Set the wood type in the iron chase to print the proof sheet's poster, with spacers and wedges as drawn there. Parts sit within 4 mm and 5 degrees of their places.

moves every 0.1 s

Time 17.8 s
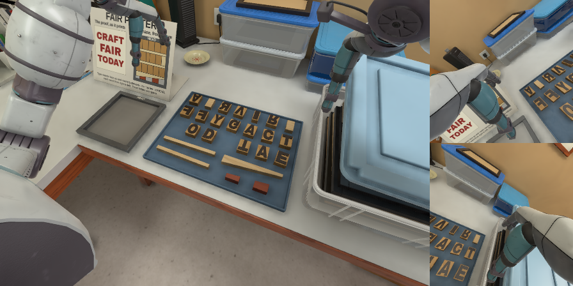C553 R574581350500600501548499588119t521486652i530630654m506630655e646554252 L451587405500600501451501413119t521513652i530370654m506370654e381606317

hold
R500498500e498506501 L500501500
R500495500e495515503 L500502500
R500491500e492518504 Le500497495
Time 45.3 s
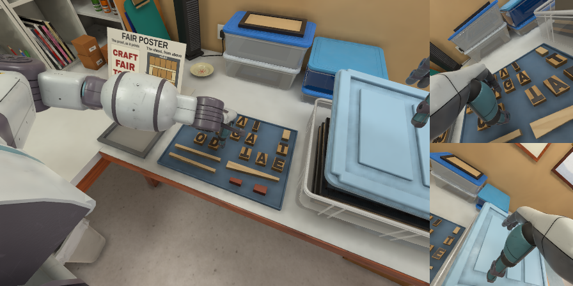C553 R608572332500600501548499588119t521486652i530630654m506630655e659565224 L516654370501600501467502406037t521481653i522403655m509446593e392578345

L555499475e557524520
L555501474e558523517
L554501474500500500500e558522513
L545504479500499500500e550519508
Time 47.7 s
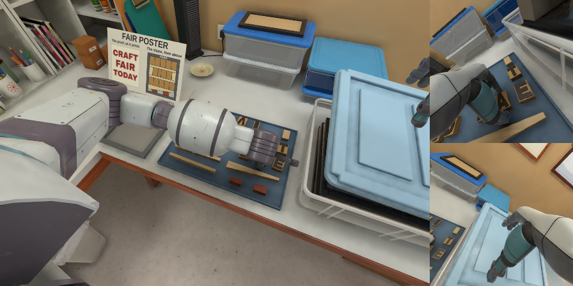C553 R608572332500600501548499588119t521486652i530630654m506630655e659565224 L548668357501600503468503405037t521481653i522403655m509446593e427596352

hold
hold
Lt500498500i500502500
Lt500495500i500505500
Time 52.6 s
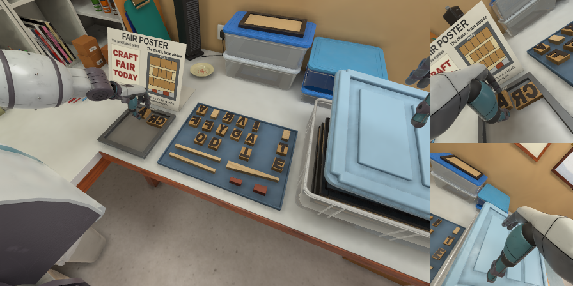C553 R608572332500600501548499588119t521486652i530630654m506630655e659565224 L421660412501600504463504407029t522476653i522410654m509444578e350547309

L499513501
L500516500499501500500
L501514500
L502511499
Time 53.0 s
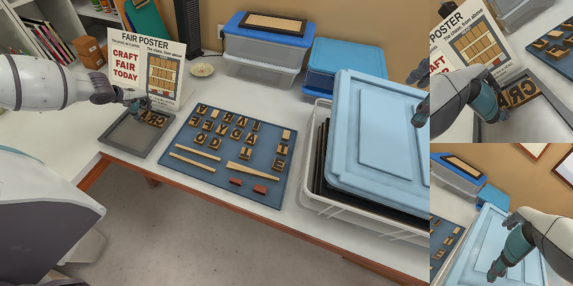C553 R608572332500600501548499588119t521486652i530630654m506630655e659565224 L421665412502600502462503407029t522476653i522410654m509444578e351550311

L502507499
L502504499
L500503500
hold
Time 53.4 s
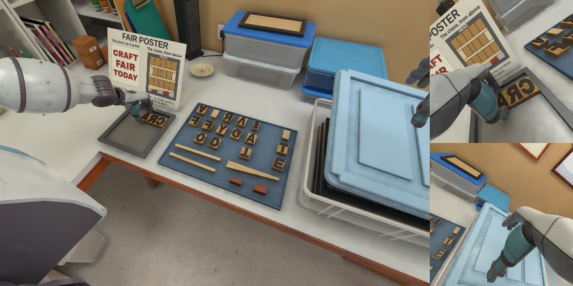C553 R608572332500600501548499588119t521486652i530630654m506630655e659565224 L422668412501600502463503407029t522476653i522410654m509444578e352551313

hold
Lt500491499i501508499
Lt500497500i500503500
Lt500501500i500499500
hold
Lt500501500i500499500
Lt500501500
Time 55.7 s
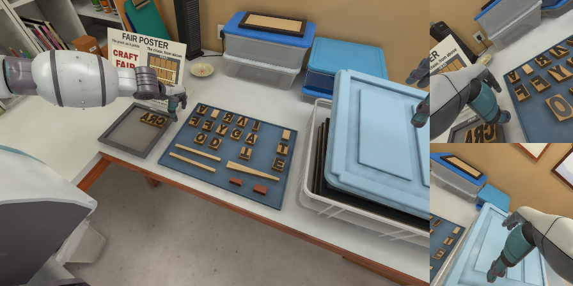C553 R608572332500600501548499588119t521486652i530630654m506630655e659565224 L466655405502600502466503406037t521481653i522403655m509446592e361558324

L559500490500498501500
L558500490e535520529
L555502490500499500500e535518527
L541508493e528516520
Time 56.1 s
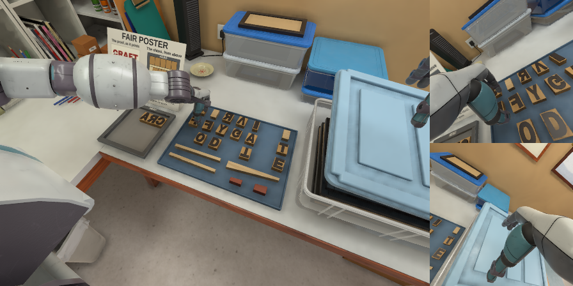C553 R608572332500600501548499588119t521486652i530630654m506630655e659565224 L488655401501600502468502405037t521481653i522403655m509446592e375567336

L524514495
L509510498
hold
L499500500
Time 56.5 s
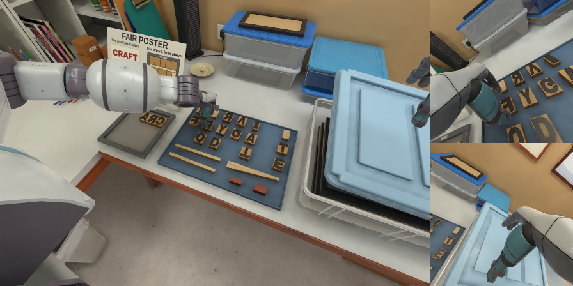C553 R608572332500600501548499588119t521486652i530630654m506630655e659565224 L494658400501600502468502405037t521481653i522403655m509446592e380570339

hold
L500502500
L499507499500499500500
L499513498
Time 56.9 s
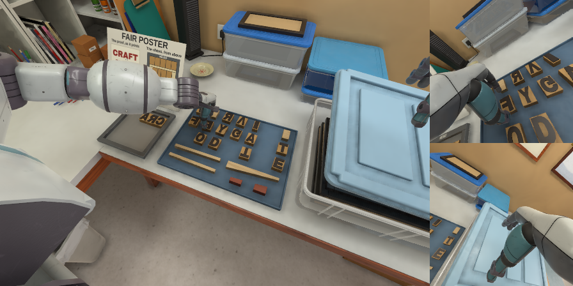C553 R608572332500600501548499588119t521486652i530630654m506630655e659565224 L494660400501600502469502405037t521481653i522403655m509446592e380571339

L499516499
L499515500
L499514499
L500512499
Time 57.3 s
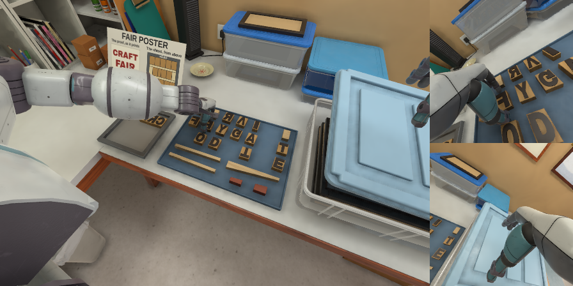C553 R608572332500600501548499588119t521486652i530630654m506630655e659565224 L494666400501600502469502405037t521481653i522403655m509446592e381573339

L501507500
hold
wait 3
Lt500498500i500502500
Lt500495500i500505500
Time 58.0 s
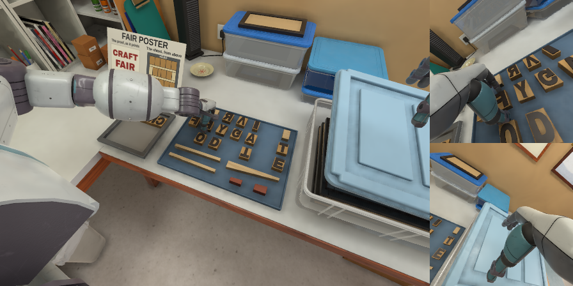C553 R608572332500600501548499588119t521486652i530630654m506630655e659565224 L494668400501600502469503405036t521481653i522404655m509446592e382574339

Lt500495500
Lt500495500i500505500
Lt500496500i500505500
Lt500501500i500501500
Lt500496499i500504499
Lt501492499i501508499m500500496
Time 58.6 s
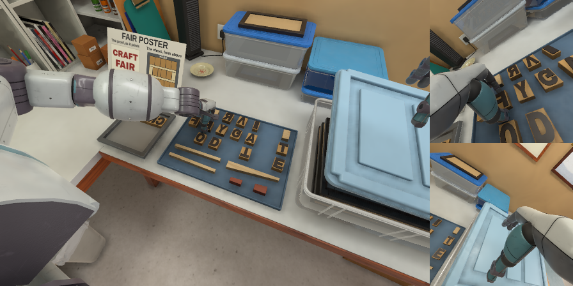C553 R608572332500600501548499588119t521486652i530630654m506630655e659565224 L494668400501600502469503405029t521477653i522409654m509446592e382574339

L500499500t501488498i502511498
L500489500m500500496
L498478500t501487498i502512498m500500496
L489471502m500500496
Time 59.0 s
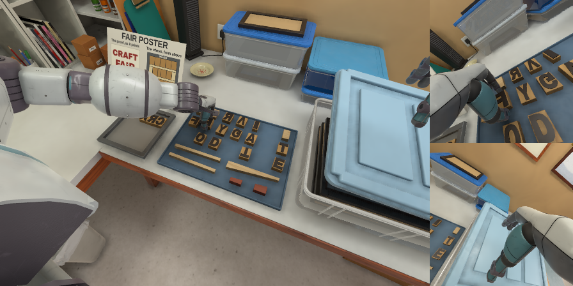C553 R608572332500600501548499588119t521486652i530630654m506630655e659565224 L493662399501600502469503405028t522475653i522409654m509445587e380573339

L477471505i501512498m500500496
L461481509500501500500m500500496e472476483
L448493511e467475477
L442499512500501500500t501488498m500500496e467477474
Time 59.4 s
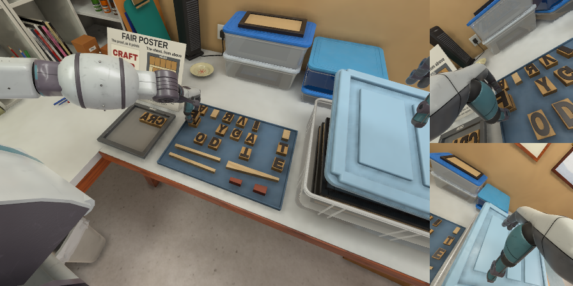C553 R608572332500600501548499588119t521486652i530630654m506630655e659565224 L478655403501600503468503405028t522475653i522410654m509445582e369563332

L441500511499502500500
L441499512
L442498512500501500500m500499498
L442499511500501500500
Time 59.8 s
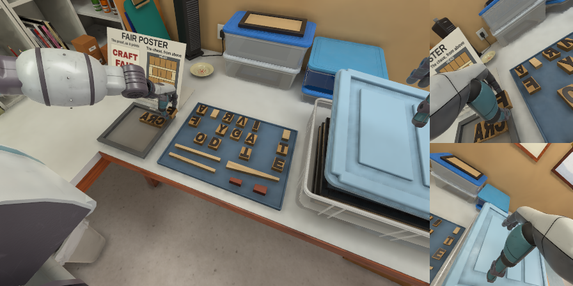C553 R608572331500600501548499588119t521486652i530630654m506630655e659565224 L450655407501600503466503406028t522475653i522410654m509445579e357555320

L442499512500501500500
L442499512
L443499512500501500500
L444501512
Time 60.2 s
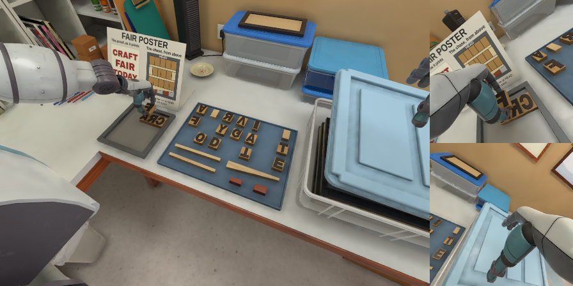C553 R608572331500600501548499588119t521486652i530630654m506630655e659565224 L425654412501600503464503407028t522475653i522410654m509444578e350548310

L448504510500501500500
L464511507
L480516504
L493513502
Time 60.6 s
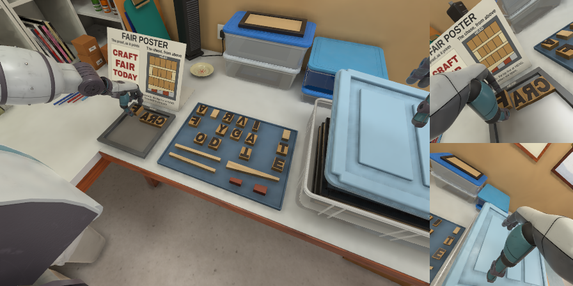C553 R608572331500600501548499588119t521486652i530630654m506630655e659565224 L412659415501600502464503407028t522475653i522410654m509444578e349546308

hold
hold
hold
hold
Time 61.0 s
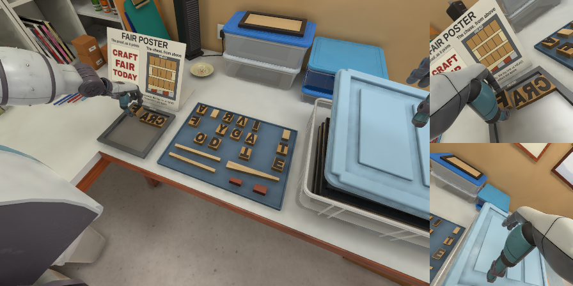C553 R608572332500600501548499588119t521486652i530630654m506630655e659565224 L412659415501600503464503407028t522475653i522410654m509444578e349546308

hold
L500507500
L500514500499500500500
L500516500
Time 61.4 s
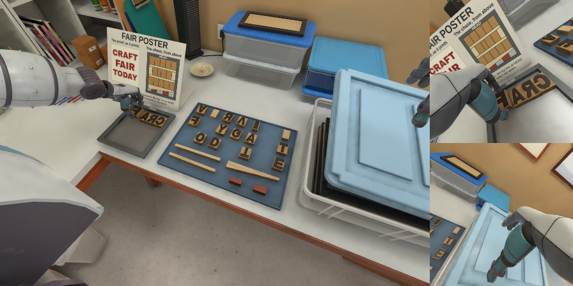C553 R608572331500600501548499588119t521486652i530630654m506630655e659565224 L411663415500600502464502407028t522475653i522410654m509444578e349547309

L501514500
L502510499
L502507499
L502504499
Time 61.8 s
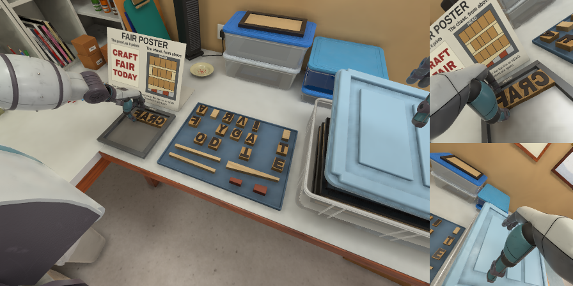C553 R608572331500600501548499588119t521486652i530630654m506630655e659565224 L412667415501600502464502407028t521475653i522410654m509444578e351549311

L501503500
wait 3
Lt501494499i501506499
Lt500501500i500501500
Li500499500
hold
Lt500501500i500499500
Li500499500
Lt501504500i500495500
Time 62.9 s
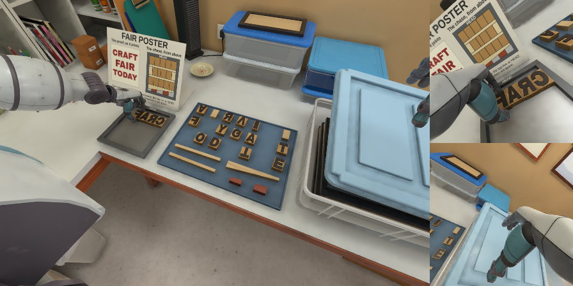C553 R608572331500600501548499588119t521486652i530630654m506630655e659565224 L412668415501600502464502407032t521478653i522407654m509444578e351549311

Li500496500
Lt500503500m500501503
Lm500500507
L499494500m500500507
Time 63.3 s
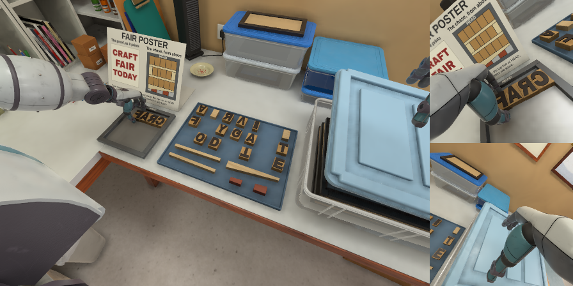C553 R608572331500600501548499588119t521486652i530630654m506630655e659565224 L412668415501600502464502407036t522481653i522404654m509445580e351549311

L500484500m500500507
L504474498499504500500i500499500m500500507
L512469495498509501500m500501506
L523475490499516501500m500501504
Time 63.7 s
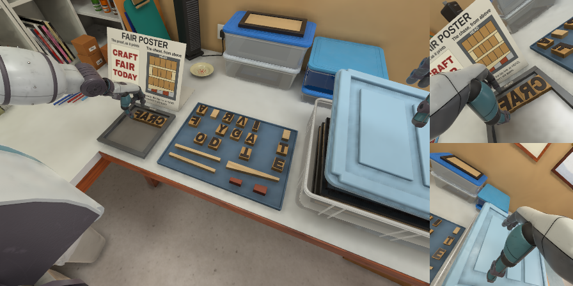C553 R608572332500600501548499588119t521486652i530630654m506630655e659565224 L415658413500600501458500409037t521481653i522403654m509445591e349546308

L533488486499524500500m500500502
L538497483499529499500m500500501
L541500483499531499500
L542500482499531499500
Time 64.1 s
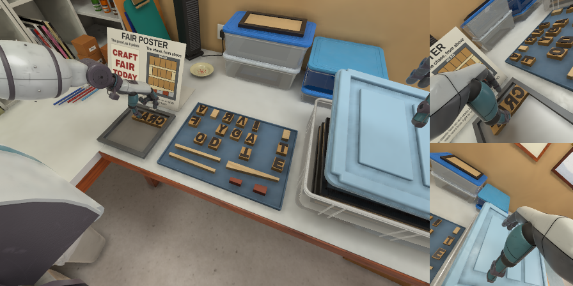C553 R608572331500600501548499588119t521486652i530630654m506630655e659565224 L430655407499600500426500432037t521481653i522403654m509446592e350548311

L545499480499533499500
L550499478499537499500e517513523
L553500477499539499500e523518528
L559499475499544499500e529520533
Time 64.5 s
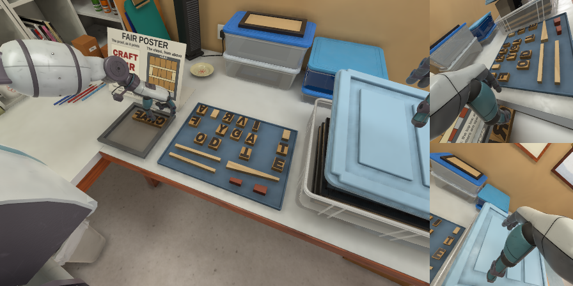C553 R608572332500600501548499588119t521486652i530630654m506630655e659565224 L446655400499600501405500468037t521481653i522403654m509446593e357554319

L558501474499543499500
L554499477499540499500
L554500476498540500500
L554500476498540500500e548522538
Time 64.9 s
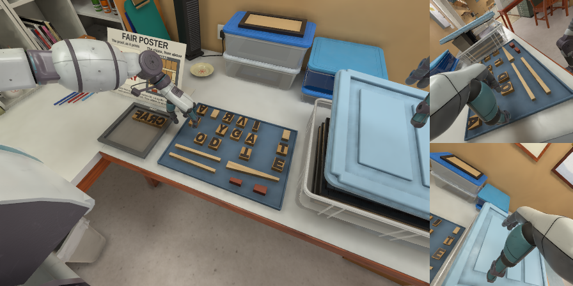C553 R608572332500600501548499588119t521486652i530630654m506630655e659565224 L474655388501600500407501537037t521481653i522403654m509446593e371564333

L554500476499540500500e553520538
L555500476499541501500e558519536
L555500476499541501500e564518534
L555499476499540501500e568515531
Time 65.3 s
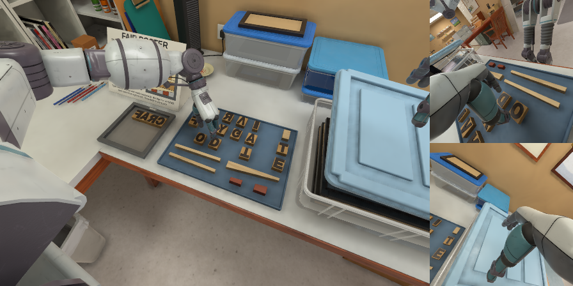C553 R608572332500600501548499588119t521486652i530630654m506630655e659564224 L494654379501600499439501579037t521481653i522403654m509446593e394571348

L554500476500540501500e571513528
L555500476500540501500e575511525
L554500476500539501500e576509520
L552501477500538501500e575506515
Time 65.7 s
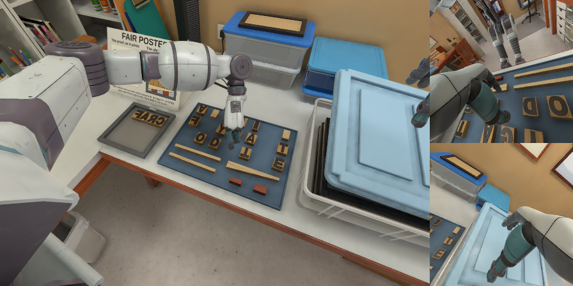C553 R608572332500600501548499588119t521486652i530630654m506630655e659565224 L520654368501600498500502600037t521481653i522403654m509446593e424576359

L543505481500532501500e565505509
L528512487501521501500
L514513494501510501500
L504509498
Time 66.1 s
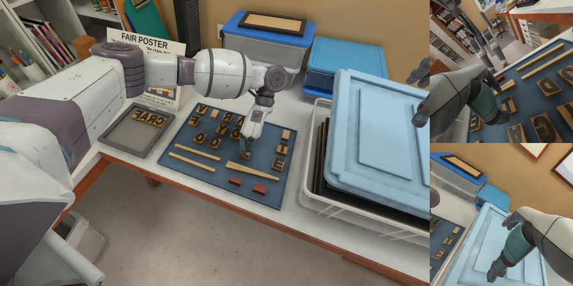C553 R608572332500600501548499588119t521486652i530630654m506630655e658565224 L532657363499600498532502595037t521481653i522403654m509446593e443578361

L501503499500501500500
L500500500
hold
hold
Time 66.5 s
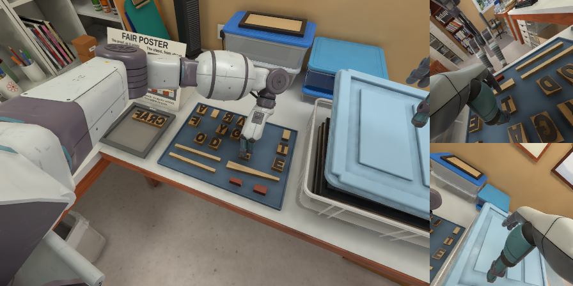C553 R608572332500600501548499588119t521486652i530630654m506630655e659565224 L533659363499600498534502594037t521481653i522403654m509446593e445579361

L500506501
L500513501501500500500
L500517500
L500515501
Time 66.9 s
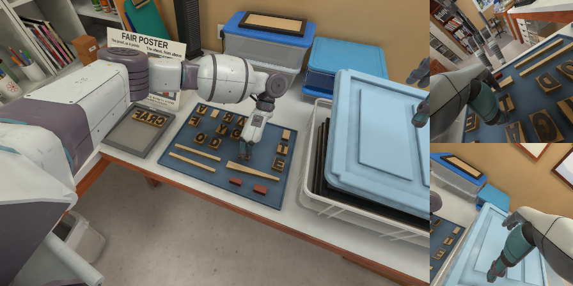C553 R608572332500600501548499588119t521486652i530630654m506630655e659565224 L533662363499600499534501594037t521481653i522403654m509446593e445581361

L500514500
L500512499
L500507500
hold
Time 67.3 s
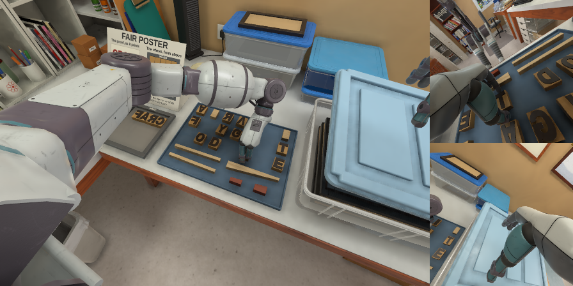C553 R608572332500600501548499588119t521486652i530630654m506630655e659565224 L533668363499600499534501594037t521481653i522403654m509446593e446583360

L500500500
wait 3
Lt500496500i500503500
Lt500495500i500505500
hold
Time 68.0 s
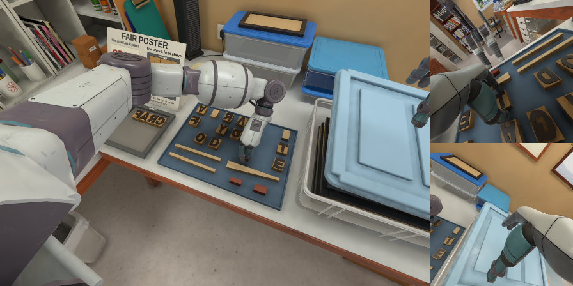C553 R608572332500600501548499588119t521486652i530630654m506630655e659565224 L533668363499600499534501594033t521479653i522405654m509446593e446583360

Lt500496500i500504500
Lt500496500i500504500
Lt500501500i500499500
Lt500497500i500503500
Lt501493499i501508499m500500496
Lt501489498i501512498
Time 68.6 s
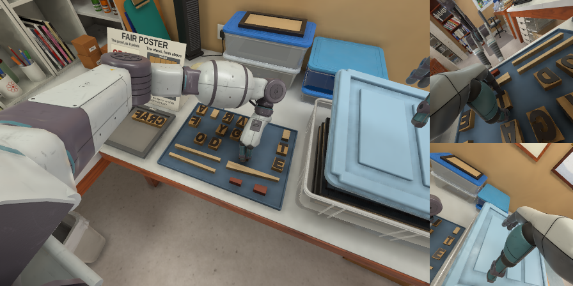C553 R608572332500600501548499588119t521486652i530630654m506630655e659565224 L533668363499600499534501594028t521476653i522409655m509446591e446583360

Lm500500496
L500494500t501488498i502512498m500500496
L500482500m500500496e497489503
L494472503501496500500m500500496e487483504
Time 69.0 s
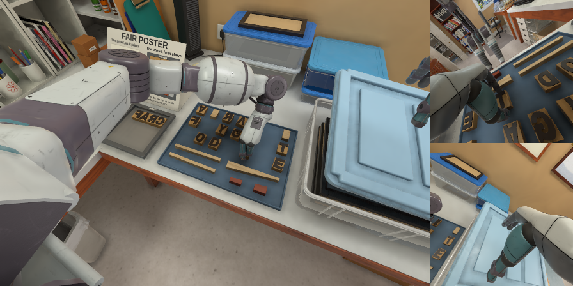C553 R608572332500600501548499588119t521486652i530630654m506630655e659565224 L533663363499600500533501594028t521475653i522409654m509446585e445582360

L484469507501489500500m500500496e471484503
L468478514500478500500e452489498
L453489521500468499500m500500496e435492492
L443497526499463499500e425492485
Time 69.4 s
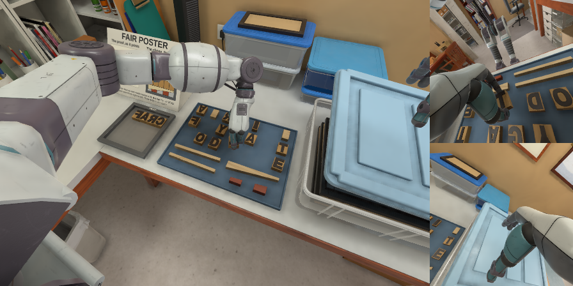C553 R608572332500600501548499588119t521486652i530630654m506630655e659565224 L518655370499600501498499600028t521475653i522409654m509446581e426576360

L440500526499461499500e424492480
L442500526499460500500m500499498e427489475
L443499526499460499500e430487471
L442499525500460499500e434485468
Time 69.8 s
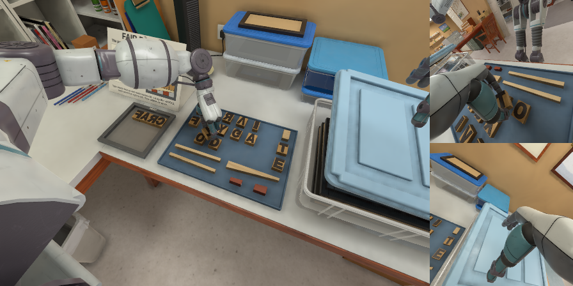C553 R608572332500600501548499588119t521486652i530630654m506630655e659565224 L493655380500600499443500582028t521475653i522409654m509445579e396572349

L441500525500460499500e438483466
L441500526500460499500e444481465
L441500526500460499500e449480464
L442499526500461499500e454479463
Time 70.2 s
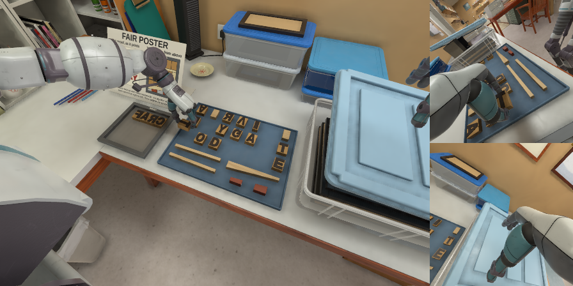C553 R608572332500600501548499588119t521486652i530630654m506630655e659565224 L468655391500600499407501536028t521475653i522409654m509445579e373564334

L442500526501461499500e459477464
L442500526501460499500
L441500525501460500500
L441499526501460500500
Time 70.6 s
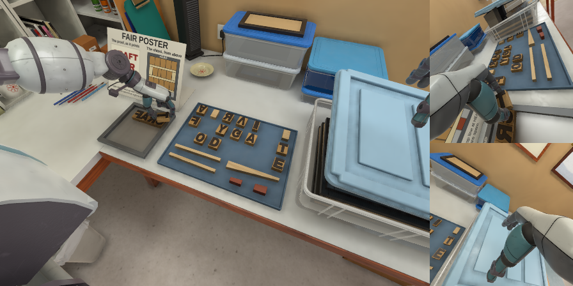C553 R608572332500600501548499588119t521486652i530630654m506630655e659565224 L443654401501600499402501479028t521475653i522409654m509445579e357554320

L442500526501460500500
L444500525502462500500
L448500523502465500500
L452500521502467500500
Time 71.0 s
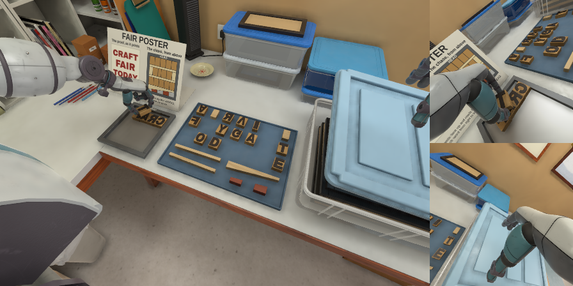C553 R608572332500600501548499588119t521486652i530630654m506630655e659565224 L420654411502600501428502431028t521475653i522409654m509445579e350547310

L456501520501469501500
L459502519501472501500
L465507516502476501500
L476515510501484501500
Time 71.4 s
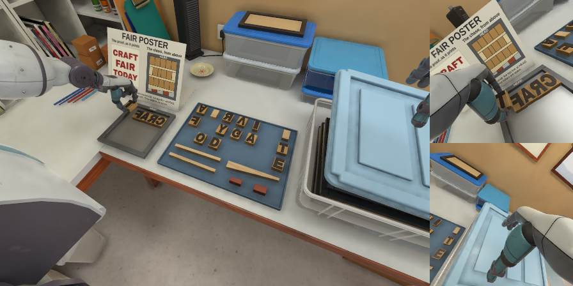C553 R608572332500600501548499588119t521486652i530630654m506630655e659565224 L404656418502600502459503409028t521475653i522409654m509445579e348544307

L487517505501491501500
L495510503
hold
hold
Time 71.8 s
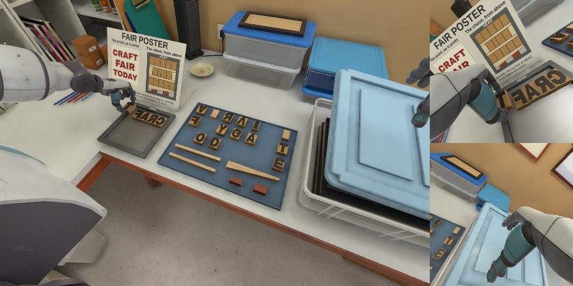C553 R608572332500600501548499588119t521486652i530630654m506630655e659565224 L402659419501600503463503407028t521475653i522409654m509445579e348545307

hold
hold
L499506500
L499511501499499500500
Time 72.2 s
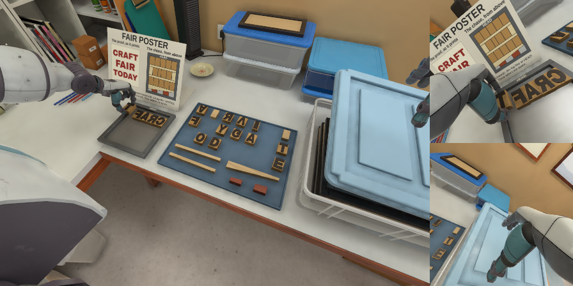C553 R608572332500600501548499588119t521486652i530630654m506630655e659565224 L402660419501600503463503407028t521475653i522409654m509445579e349545308

L500511500
L501507500
L502503499
L503501499
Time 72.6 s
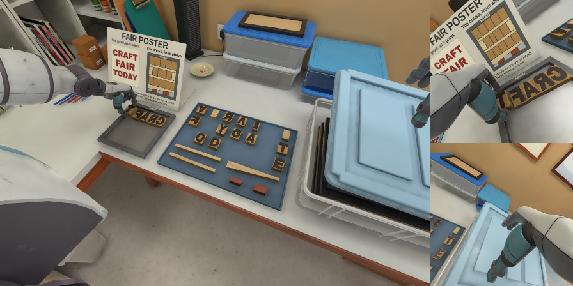C553 R608572332500600501548499588119t521486652i530630654m506630655e659565224 L402663419501600502464502407028t521475653i522409654m509445579e349547309

L503502499
L501504499t502488498i501511498
L500506500
L500507500
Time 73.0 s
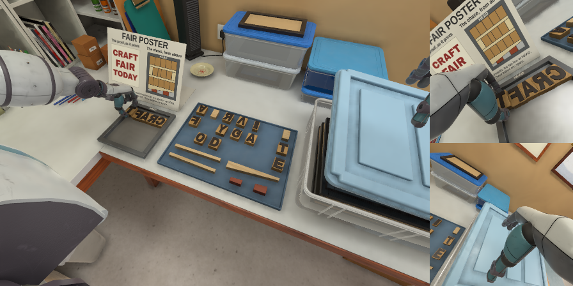C553 R608572332500600501548499588119t521486652i530630654m506630655e659565224 L403665419501600502464502407028t522475653i522409654m509445579e350548310

L500508500
L499508500
L499506500
hold
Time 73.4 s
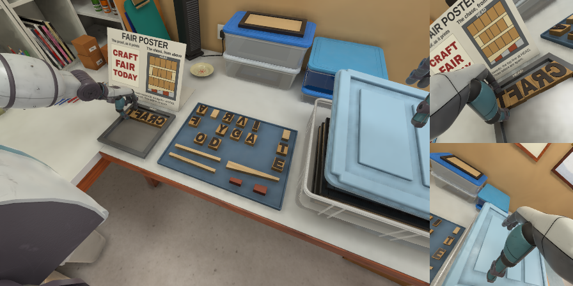C553 R608572332500600501548499588119t521486652i530630654m506630655e659565224 L403668419501600502464502407028t522475653i522410654m509445579e350549311

hold
Lt501491499i501508499
Lt500497500i500503500
Lt500501500i500499500
hold
Lt500501500i500499500
Lt500501500
Lt500503500i500497500
Lt500504500i500496500
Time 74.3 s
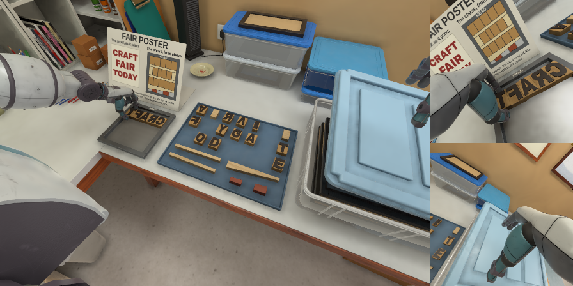C553 R608572332500600501548499588119t521486652i530630654m506630655e659565224 L403668419501600502464502407032t522478653i522407655m509445579e350549311

Lm500500501
Lm500501507
L500498500m500502509
L500489500m500502509
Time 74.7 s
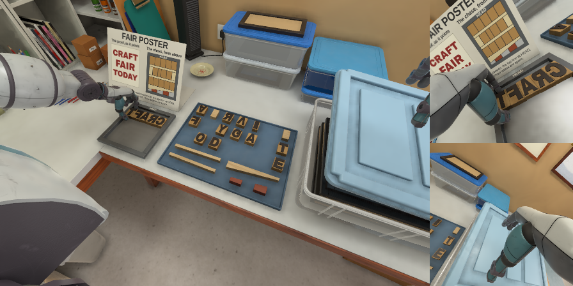C553 R608572332500600501548499588119t521486652i530630654m506630655e659565224 L403667419501600502464502407036t522481653i522404654m509446586e350549310

L502478499m500500507
L509471494m500499505
L519471487
L533481477501499499500m500499502
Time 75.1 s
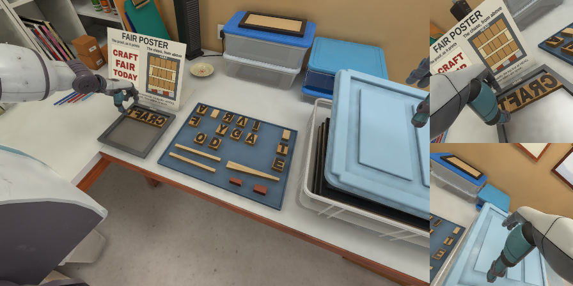C553 R608572332500600501548499588119t521486652i530630654m506630655e659565224 L408656415501600502464503407036t522481653i522403654m509446592e348544307

Re500500500 L544492469501498499500e496499493
L549499466501498499500
L551499465502498499500
L550500463501498500500
